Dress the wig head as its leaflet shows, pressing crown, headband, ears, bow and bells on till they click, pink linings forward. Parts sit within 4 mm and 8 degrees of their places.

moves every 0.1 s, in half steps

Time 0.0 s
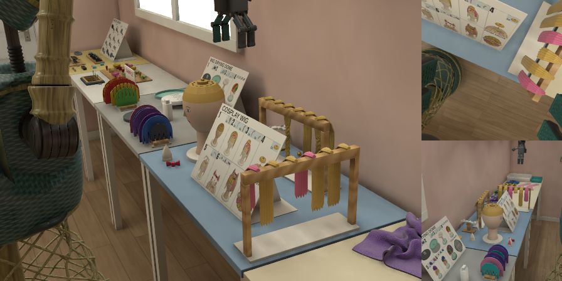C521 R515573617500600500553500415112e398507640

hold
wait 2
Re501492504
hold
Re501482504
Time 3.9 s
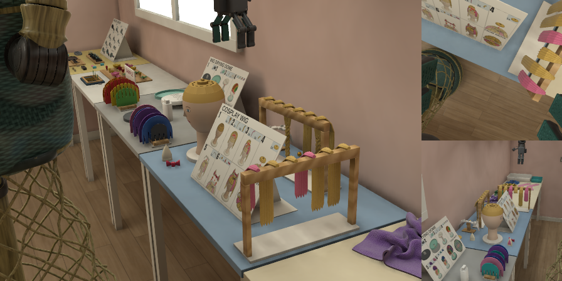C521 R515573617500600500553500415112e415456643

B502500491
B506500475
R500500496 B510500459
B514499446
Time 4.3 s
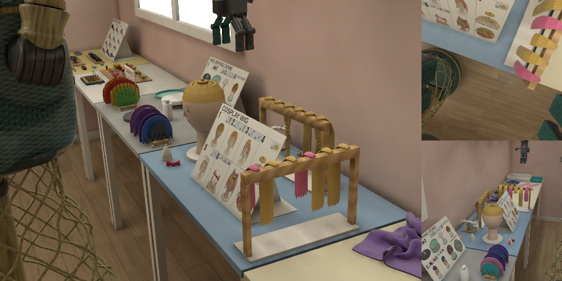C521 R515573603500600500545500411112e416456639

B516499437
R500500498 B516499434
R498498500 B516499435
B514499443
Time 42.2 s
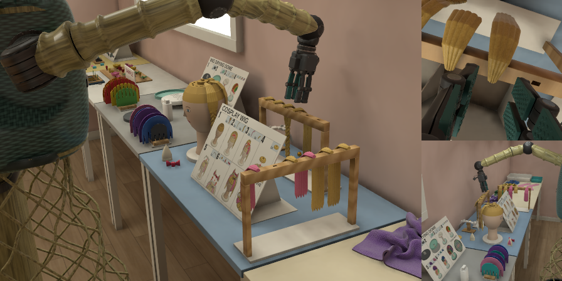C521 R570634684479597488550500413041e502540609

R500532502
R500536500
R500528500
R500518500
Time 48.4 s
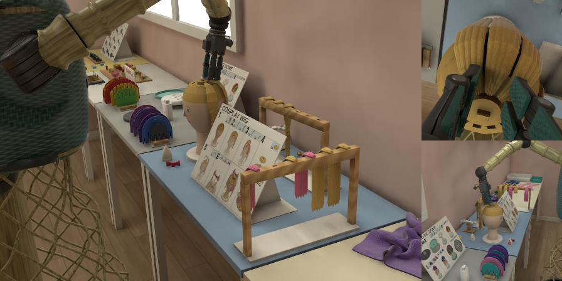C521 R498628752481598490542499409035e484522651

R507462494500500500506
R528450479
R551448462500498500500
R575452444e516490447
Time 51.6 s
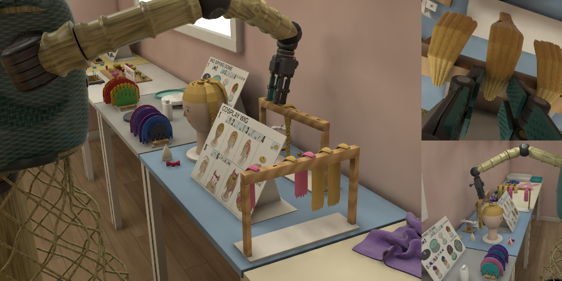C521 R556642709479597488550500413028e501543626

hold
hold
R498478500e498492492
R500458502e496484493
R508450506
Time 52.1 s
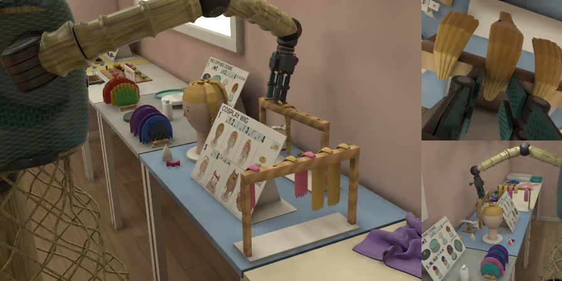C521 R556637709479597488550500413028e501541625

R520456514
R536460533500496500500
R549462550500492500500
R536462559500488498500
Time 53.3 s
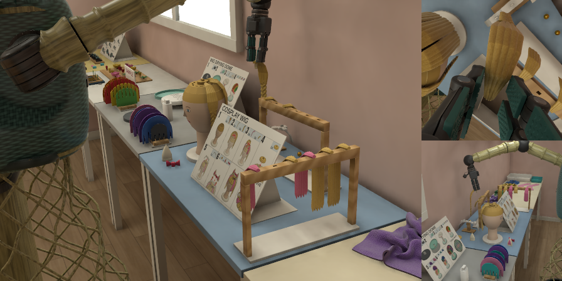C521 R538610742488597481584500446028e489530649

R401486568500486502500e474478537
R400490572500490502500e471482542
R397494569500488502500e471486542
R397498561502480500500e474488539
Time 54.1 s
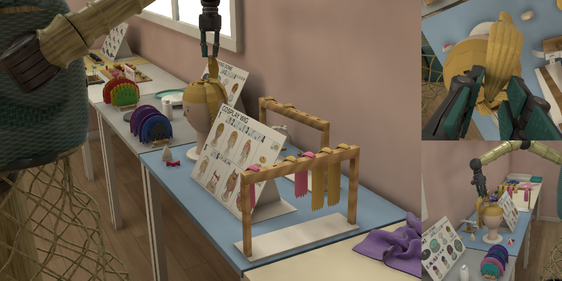C521 R495610766496597478599501485028e478522665

R444524497502442500500e501498496
R456528488500442500500e506500490
R461530484500444500500e509502488
R475532479500456500500
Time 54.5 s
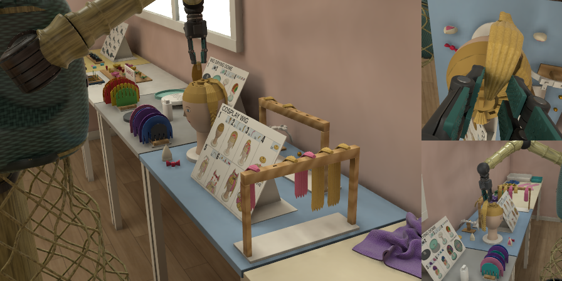C521 R485616765505598479596501528028e479522663

R490532474500470502500
R504528472500486502500
R507524476
R503512487500500500500
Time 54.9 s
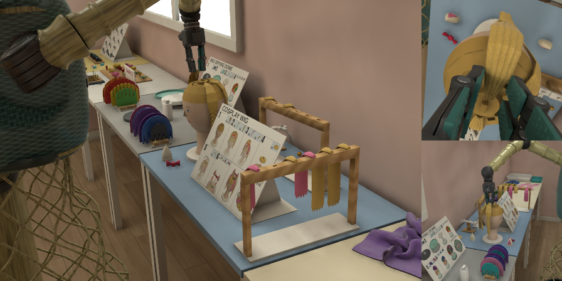C521 R484623759508598480591501541028e481523659

R501502498
hold
R502500500
hold
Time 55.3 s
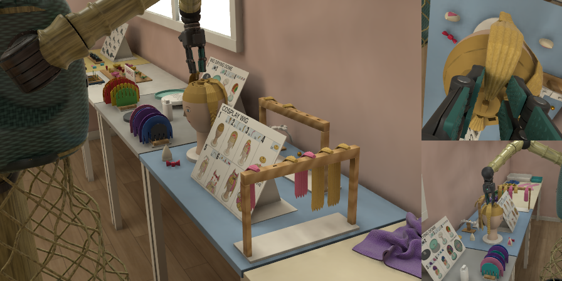C521 R484623759508598480591501541028e482523659

hold
R500500498500498498500
R501502494497496495500
R503504493497496495500
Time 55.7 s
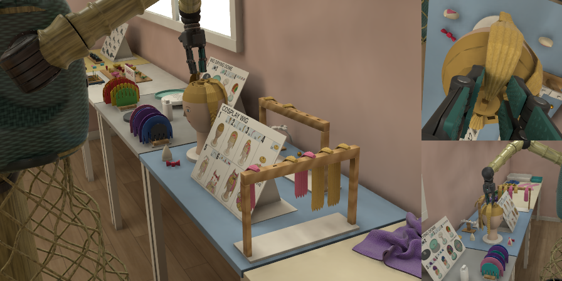C521 R485623758510597479591500542028e481522659

R501508496
R500510500
R500510500
R500510500
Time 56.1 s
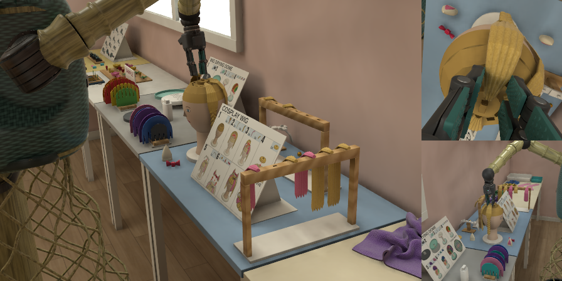C521 R485625758511597478590499543028e481523659

R498512500
R498512500
R500512500e506510499
R500510498
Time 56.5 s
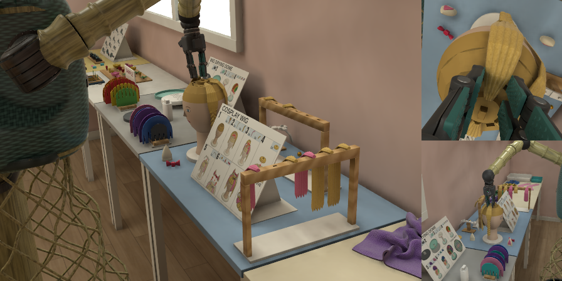C521 R485628758511597478590499543028e481524660

R500510498
R500508500500500500510
R500504500500500500507
hold
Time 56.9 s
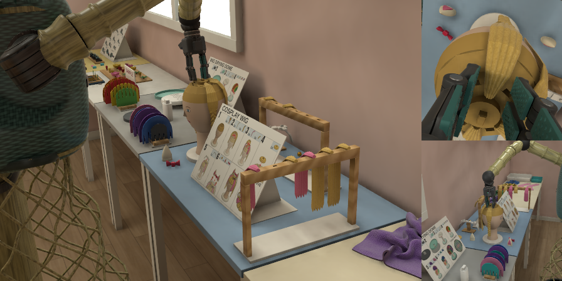C521 R485630758511597478590499543038e482525660

hold
hold
hold
R500486500
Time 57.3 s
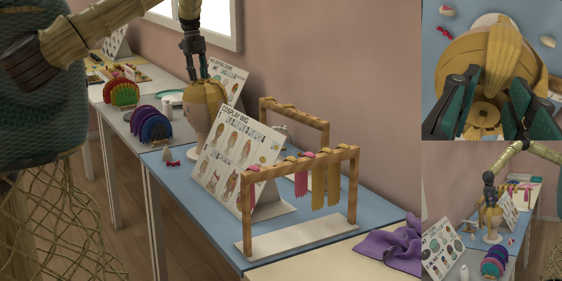C521 R485629758511597478590499543035e482525660

R503472495500500500505
R513472476
R522482454e516486455
R535488439e523488439
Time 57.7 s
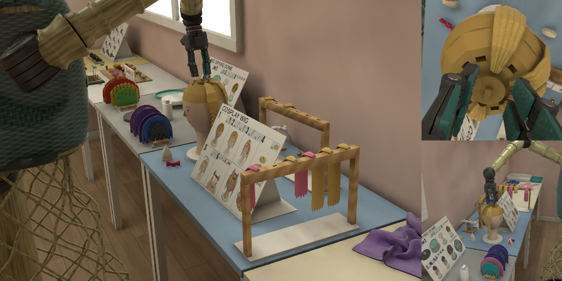C521 R488624751511597479590499543040e483521654

R541492429e523486433
R544492422e522482427
R545492418e521484421
R551492408e519486415
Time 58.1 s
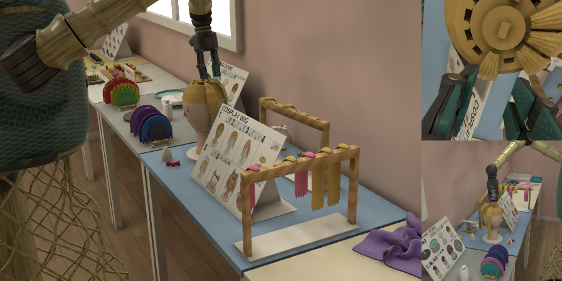C521 R498623734511597479590499543040e488518639

R557492399e520486407
R560492394e518488401
R561492391e513490398
R561494389e510492399
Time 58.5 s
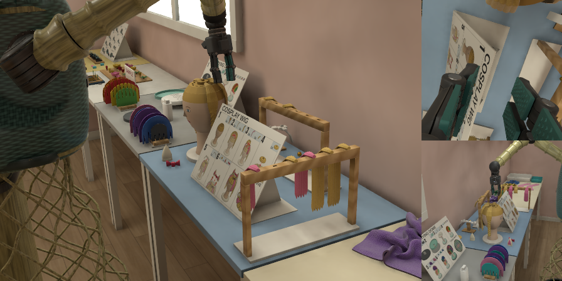C521 R510621713511597479590499543040e491515617

R561492391e506494400
R561494391e502498401
R561496389498502500500e498500402
R563498389e496504404
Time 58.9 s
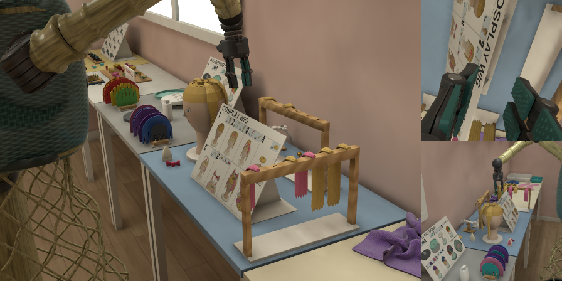C521 R524620686510597479591500542040e492515595

R563498391500502498500e495508407
R561504391e491510410
R559510392e491514416
R561516391e492520422
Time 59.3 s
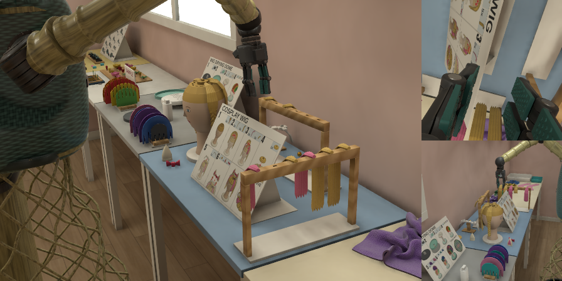C521 R538622662510597479591499542040e490517574

R562518393e491522424
R562518393498502500500e488522429
R562514393e486522431
R563512391e484522432
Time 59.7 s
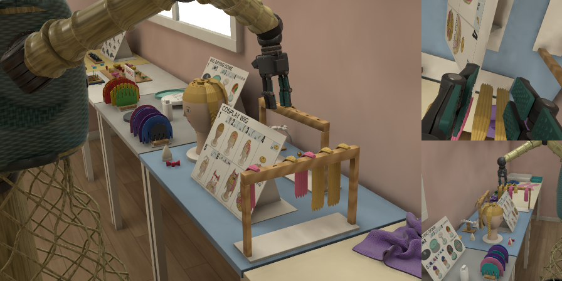C521 R551625638509597478591500541040e488522558

R563510391e483522436
R561512391e482520440
R561512391e485524446
R562514393e486526450
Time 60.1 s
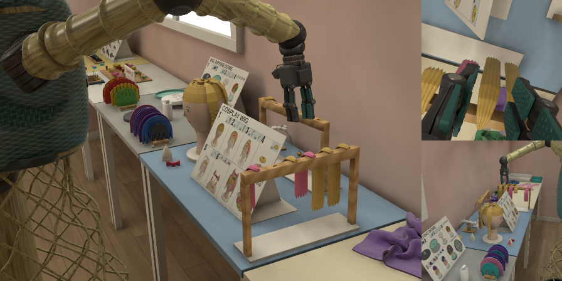C521 R565628614509597478591501541040e484528545

R562514393e488528456
R559516398500500498500e489526461
R551518408e493524471
R538516432e495520481
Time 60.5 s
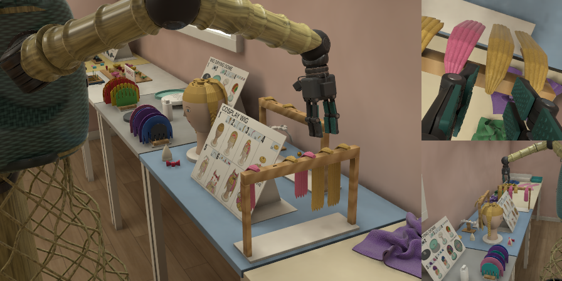C521 R576632592509597479591501541040e482534536

R524512460e497514488
R510506483e499506494
Re500502498
R499498502
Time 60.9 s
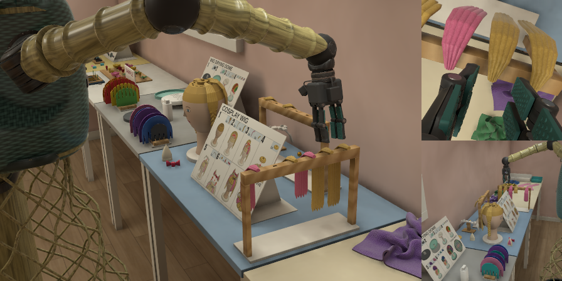C521 R579634589510597478591500541040e482536535

hold
hold
hold
R499516504
R499532504
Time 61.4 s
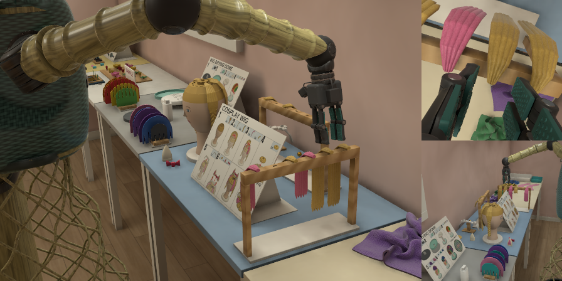C521 R578636589510597478591500541040e482536535

R500538502
R500532500
R498520500
R498508500
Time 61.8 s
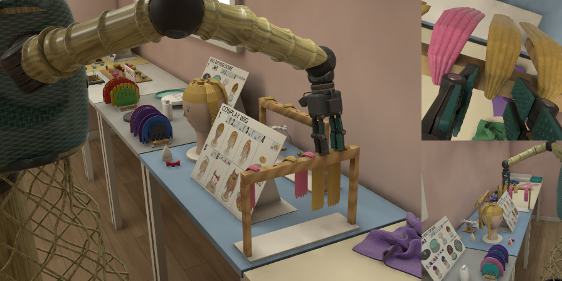C521 R579642589510597478591500541040e484539536

hold
R499500502
R499500502500500500460
hold
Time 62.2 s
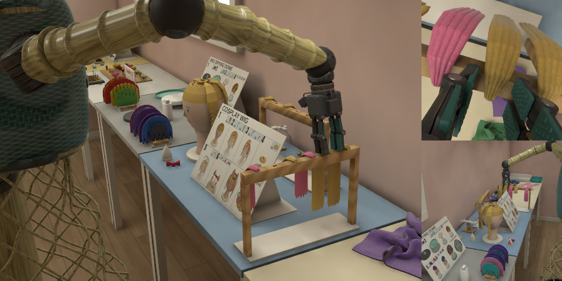C521 R579642589510597478591500541034e484539536

hold
hold
hold
hold
R500478500e494496493
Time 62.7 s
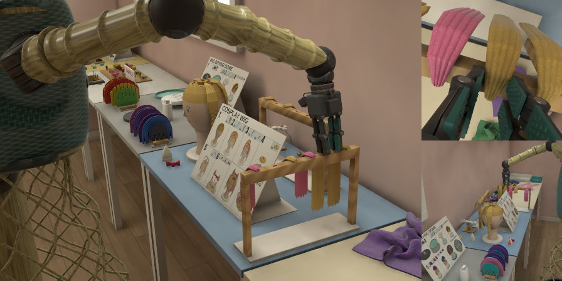C521 R579642589510597478591500541027e484539536

R499458502e490488490
R496456507
R492466518
R486476544500504500500
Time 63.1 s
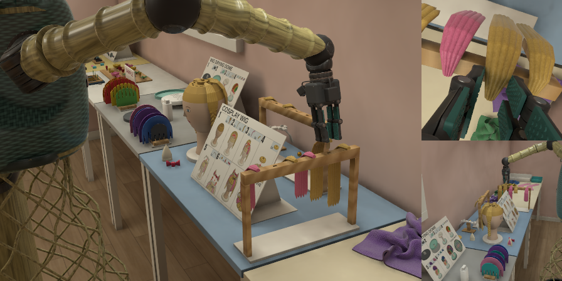C521 R578634592510597478591500541027e482536535

R475482571500506500500e511482530
R466484594500506500500e516480542
R459484608500508500500e520480551
R456486613500508502500e522478561
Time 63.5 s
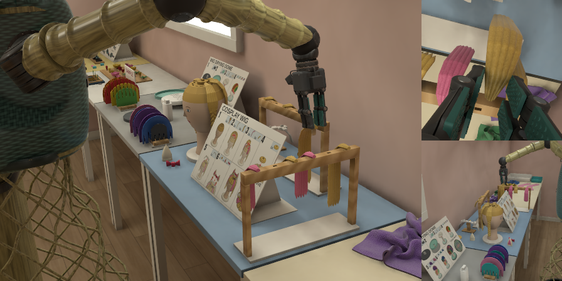C521 R570631612509597478593499536027e486531544

R456488613500508502500e521478563
R457486615500508502500e522482567
R456486619500508502500e521482571
R456488619500510500500e520482576
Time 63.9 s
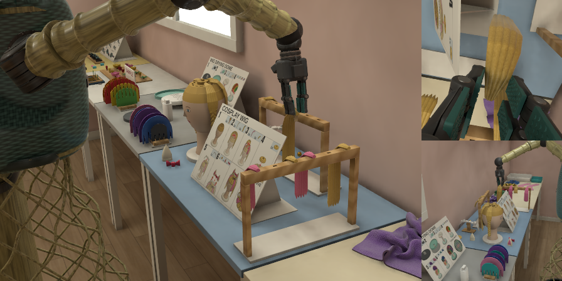C521 R561628637507597477595500530027e490527559

R457488617502510500500e518484578
R457490615502508501500e516488578
R455488615500508502500e515490581
R452488614500510500500e513490583
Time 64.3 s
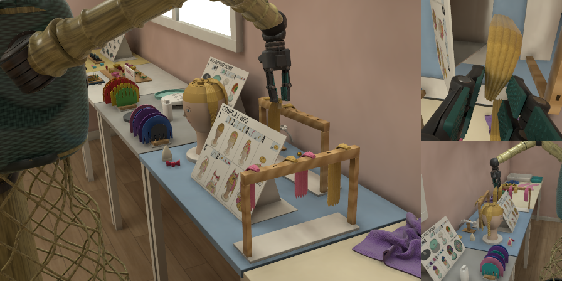C521 R552625662506597477597500523027e494524577

R452490614502510500500e509490584
R448490615502510501500e506490587
R448488611500512502500e503492585
R445486609500514500500e501494584
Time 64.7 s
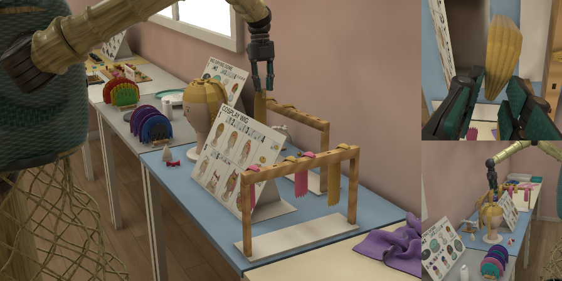C521 R542623684504597477599500516027e495521596

R443486610502514500500e497492585
R445482609502514500500e493494586
R451478610502514500500e490496589
R465480615502516501500e489504595
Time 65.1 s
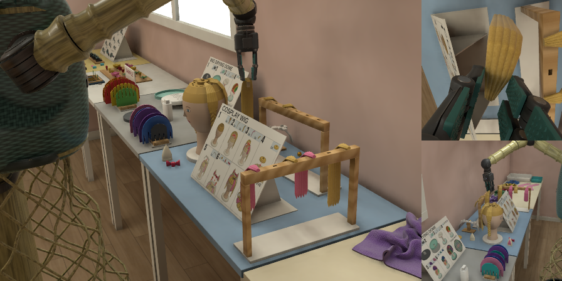C521 R530619711501597477600499504027e494520615

R476480618502516500500e488510599
R481482621502518500500e485516602
R481482621502518500500e481522605
R474482619502516500500e475522604
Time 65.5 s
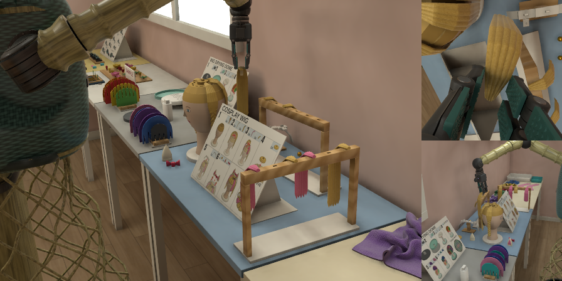C521 R526615737498597478600500490027e491524638

R465484615501512498500e470520599
R449490606501508498500e467516590
R433498593502506500500e467510578
R414506571502502500500e472500556
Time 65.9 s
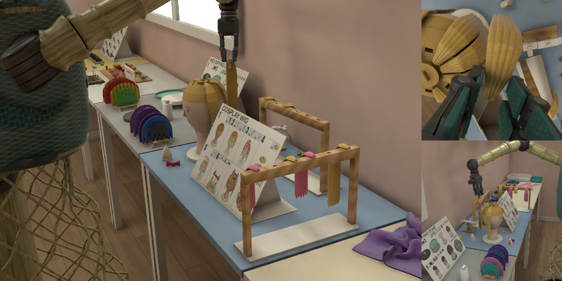C521 R514614760497598479599499484027e484527658

R401512550502496500500e475490534
R401518525502492500500e483484516
R411522506500492502500e489484505
R437524492500494502500e497488495
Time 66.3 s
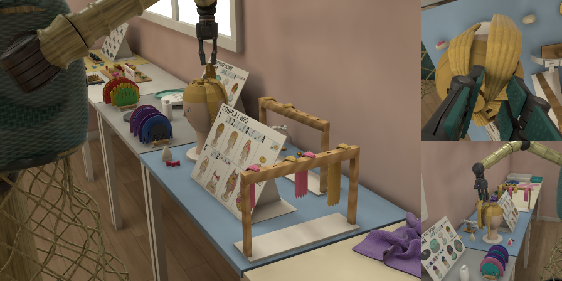C521 R493618765499598479599499489027e479524663

R463524484e506496488
R484522477
R495520477
R499512486
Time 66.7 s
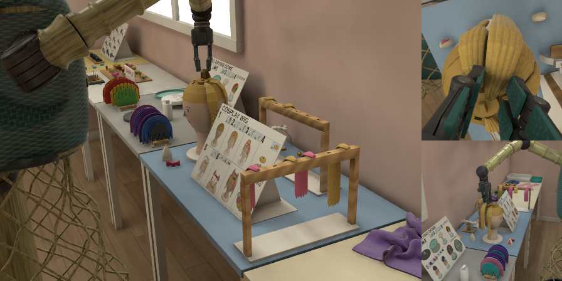C521 R490623760499598479599499490027e481523661

hold
R500500500
R501500498
hold
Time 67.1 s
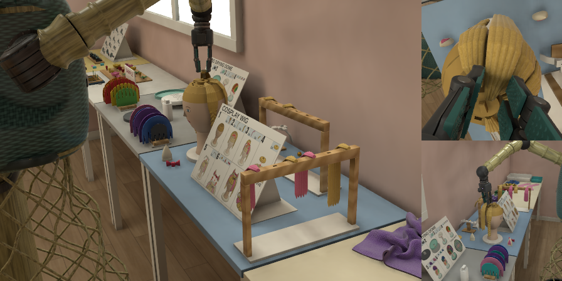C521 R490623760499598479599499490027e481523660

R499500494500500498500
R496504493
R496504493497498497500
R497506495
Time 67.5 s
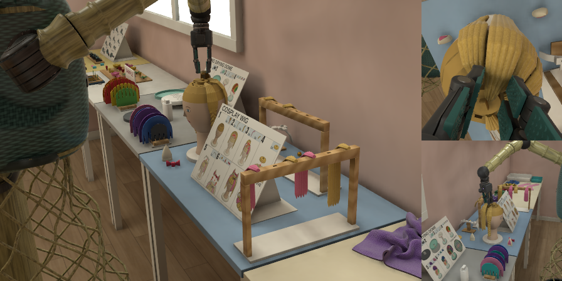C521 R490624758501598478600497491027e481522660

R498510499500500500500
R500512500
R500510500
R500510500
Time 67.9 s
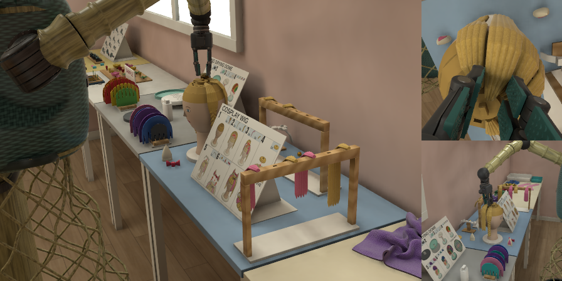C521 R490626758500598478600498490027e481523660

R498510500
R500510500500500500510
R500508500500500500507
hold
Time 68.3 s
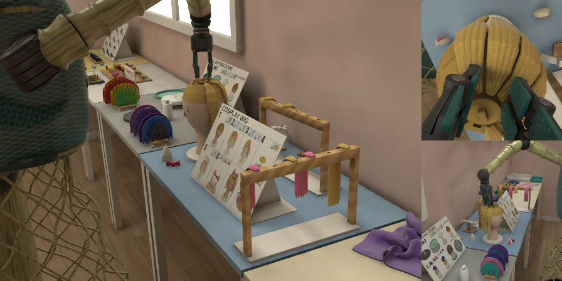C521 R490628758500598478600498490034e481524661

hold
hold
hold
R500484498
R503472495500500500506e501490487
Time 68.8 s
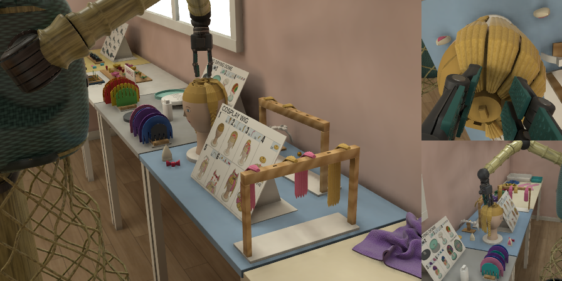C521 R490626758500598478600498490035e481523661

R515470476500498500500e508486472
R528480454e514484456
R541484437500496500500e521482440
R548486425500494500500e523482431
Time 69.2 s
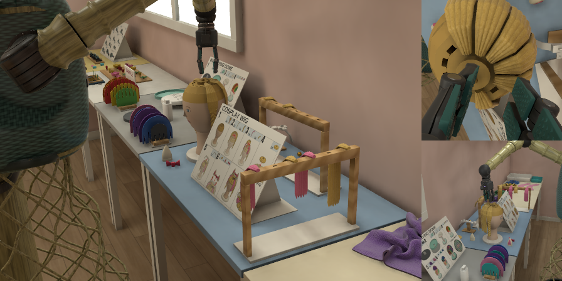C521 R497622748501598478600497493041e484520651

R556486413500494500500e525482420
R560488404500494500500e525484412
R565488399498494500500e522486409
R566488396498494500500e518488410
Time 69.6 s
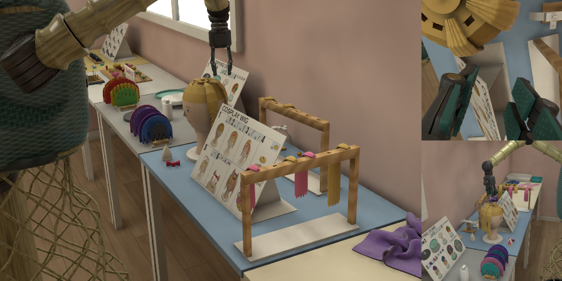C521 R510619726502598478600498498041e489516633

R566488396e516490408
R568490394500496500500e513492407
R566490396498494500500e510496409
R566490396498492500500e506498412
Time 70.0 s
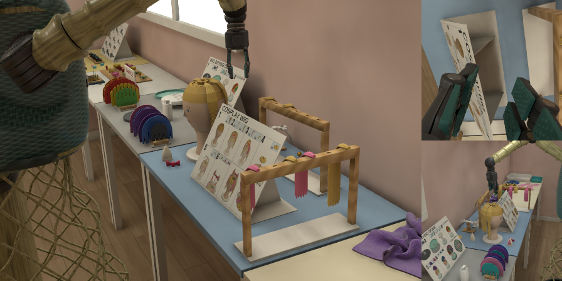C521 R524617703502598478600498502041e492515612

R568494396498490500500e504502413
R566496396498488500500e503504415
R566502394498484499500e501508418
R566504394498482499500e500510418
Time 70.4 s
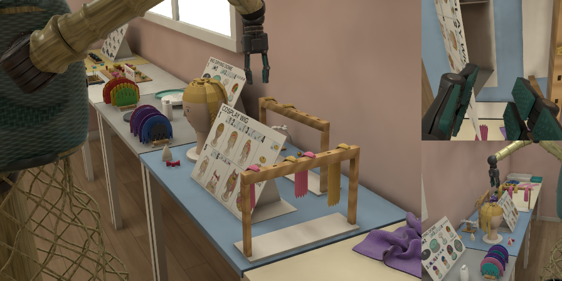C521 R539617680504597478599498512041e492516593

R564508397498482500500e500516422
R565512399498482500500e499518424
R563516401498480499500e496520429
R563518401498482499500e495522433
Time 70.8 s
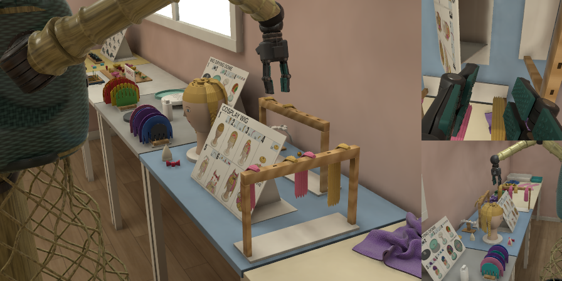C521 R553619658507597478597499526041e492520576

R563518399498486500500e495524435
R565518399498492500500e494524440
R564520397500494498500e493524444
R564520397500494498500e494526446
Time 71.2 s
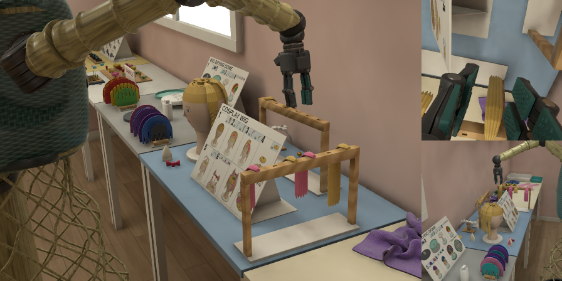C521 R567624635508597478595500532041e491526562

R564518397500494498500e495528450
R564520397498494499500e495530454
R564522397498492499500e497532460
R565522399500492498500e495530462
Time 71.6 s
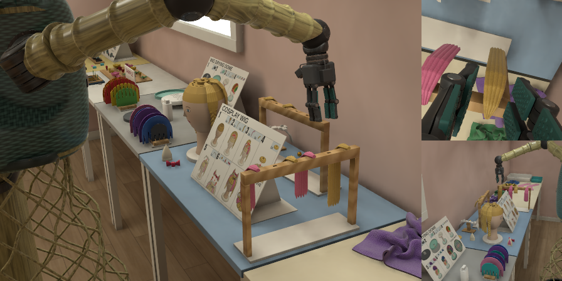C521 R581628612509597478593500537041e490532552

R560522404500494498500e497530468
R552522414500496498500e501528477
R539520440500496498500e501522485
R524516462e502516491
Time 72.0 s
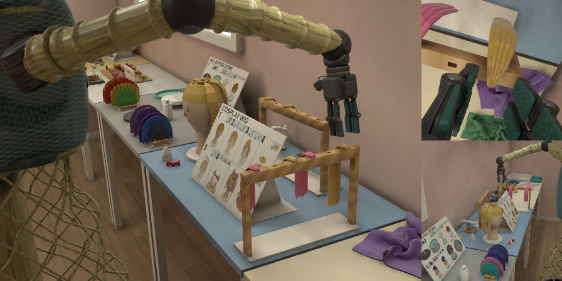C521 R591633596510597479591500541041e490538547

R510508483e501508496
hold
R499498502
hold
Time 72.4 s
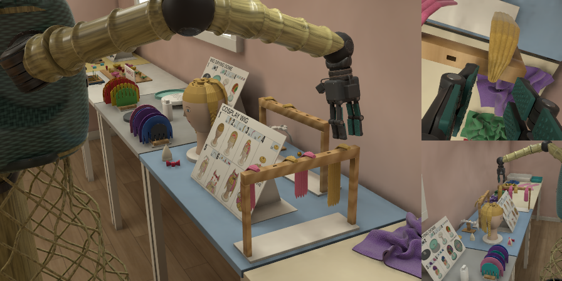C521 R592634594510597478591500541041e490539546

R499502504
R499514504
R499528502
R499532502
